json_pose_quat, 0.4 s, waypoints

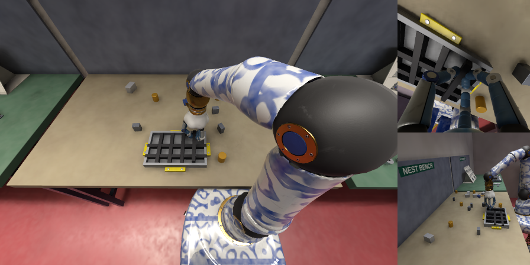R 351 166 906, -5 6 -100, -1 -100 -6, 8, tips 0 -16 147, 6 8 143, -5 8 143. Base. Head 0 55. Camera 12 151 1416, 57 0 -82, 0 -100 0
{"arm": {"position": [0.351, 0.166, 0.906], "rotation": [0.031, -0.999, 0.005, 0.028], "gripper": 0.008, "thumb": [0.000, -0.016, 0.147], "index": [0.006, 0.008, 0.143], "middle": [-0.005, 0.008, 0.143]}, "base": [0.000, 0.000, 0.000], "head": [0.001, 0.961]}

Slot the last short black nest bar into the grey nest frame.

{"arm": {"position": [0.352, 0.166, 0.900], "gripper": 0.000, "thumb": [0.000, 0.006, 0.134], "index": [-0.010, -0.005, 0.130], "middle": [0.010, -0.005, 0.130]}, "head": [-0.002, 0.960]}
